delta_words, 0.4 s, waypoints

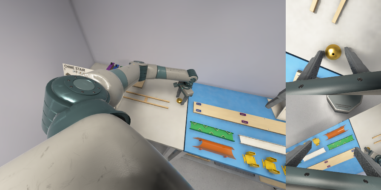R 421 282 128, 0 100 0, -63 0 78, 128. L 297 751 524, 0 100 0, -30 0 95, 67. Base. Head 51 52. Camera 1549, 0 79 61, 100 0 0

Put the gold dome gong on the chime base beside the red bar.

R right 0 L down 5 tipaway 0 B500500500
